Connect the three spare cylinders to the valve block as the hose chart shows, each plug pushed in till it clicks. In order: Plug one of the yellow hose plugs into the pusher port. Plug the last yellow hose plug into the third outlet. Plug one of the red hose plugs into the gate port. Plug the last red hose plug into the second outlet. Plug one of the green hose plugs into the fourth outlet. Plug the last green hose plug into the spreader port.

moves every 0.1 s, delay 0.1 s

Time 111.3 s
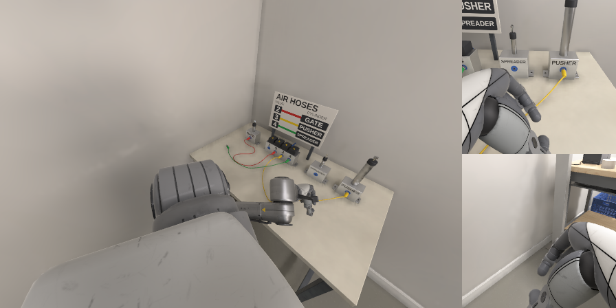C541 R628643207520582554594500466011t517532622i518570624m507547580r489544572e534637130 L582642335550582471450500414010t517468622i518430624m507453580r489456571e465637334 E570541

B506516570
B507517574
B507518578
B506518580
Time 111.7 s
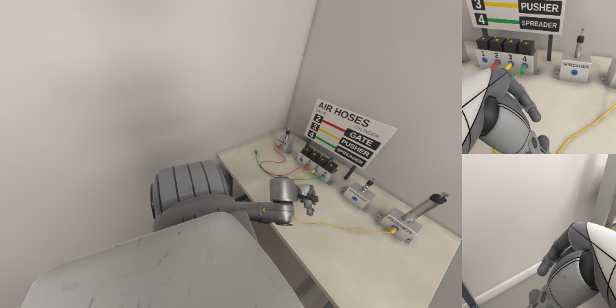C541 R628643207520582554594500466011t517532622i518570624m507547580r489544572e533637130 L582643335550582471450500414010t517468622i518430624m507453580r489456571e466637333 E570541

B506519582
B507519583
B507519584
B507519584
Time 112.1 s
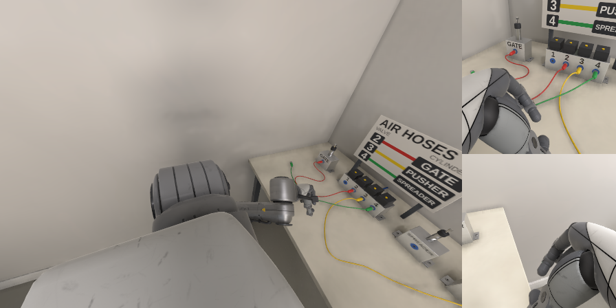C541 R628643207520582554594500466011t517532622i518570624m507547580r489544572e533637129 L582643335550582471450500414010t517468622i518430624m507453580r489456571e466637333 E570541

B507519583
B507518581
B506518579
B506517576
